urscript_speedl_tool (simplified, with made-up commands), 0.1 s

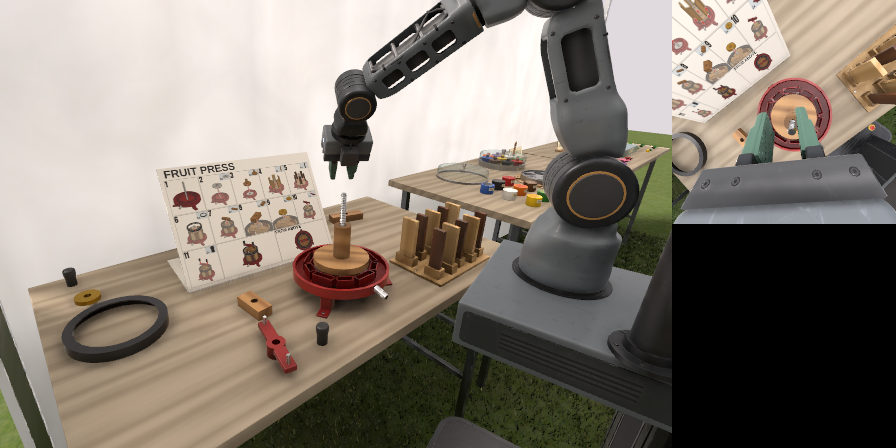R 18 207 812, -9 86 51, 98 1 17, 30. Base. Camera 500, 1 38 92, 100 -3 0

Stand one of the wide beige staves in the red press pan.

speedl(in_tool([0.187, 0.101, 0.104, 0.19, -0.38, -0.36]), a=5)
rq_move(175)
set_base([0.000, 0.000, 0.00])
